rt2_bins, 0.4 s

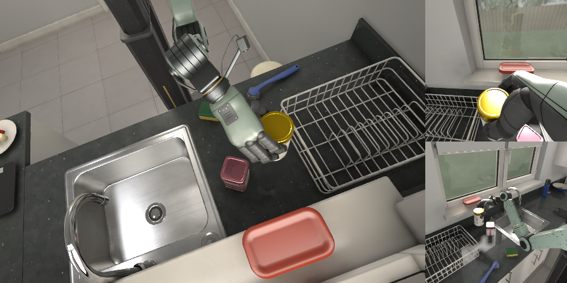R 248 -661 287, 60 -1 -80, -2 -100 0, 70, tips 19 11 149, 27 100 150, 5 100 150, -16 94 145. Camera 149 -901 813, -8 43 -90, 97 -16 -17

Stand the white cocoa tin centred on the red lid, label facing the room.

0 109 79 182 128 127 95 132 128 128 128 128 128 128 128 128 128 128 128 128
